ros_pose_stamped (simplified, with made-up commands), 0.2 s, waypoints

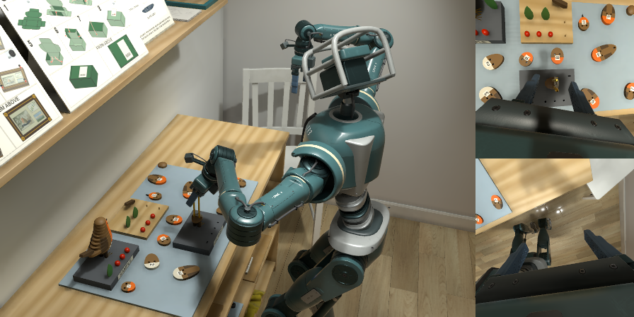R 287 -302 1187, 0 0 -100, 0 -100 0, 110. L 400 290 1000, 47 -4 -88, -8 -100 0, 58. Base. Camera -300 1431 1979, 37 -76 -53, -89 -45 2
right_pose: {position: {x: 0.2871, y: -0.3017, z: 1.1872}, orientation: {x: 1.000, y: 0.000, z: 0.000, w: 0.000}}
right_gripper: {position: 0.1100}
left_pose: {position: {x: 0.3996, y: 0.2901, z: 1.0004}, orientation: {x: 0.969, y: -0.039, z: 0.245, w: 0.009}}
left_gripper: {position: 0.0582}
base: {forward: 0.0000, left: 0.0000, turn_left: 0.000}

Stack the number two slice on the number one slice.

right_pose: {position: {x: 0.2871, y: -0.3018, z: 1.1872}, orientation: {x: 1.000, y: 0.000, z: 0.000, w: 0.000}}
left_pose: {position: {x: 0.4021, y: 0.2971, z: 1.0449}, orientation: {x: 0.970, y: -0.045, z: 0.240, w: 0.008}}
base: {forward: -0.0002, left: 0.0003, turn_left: 0.000}
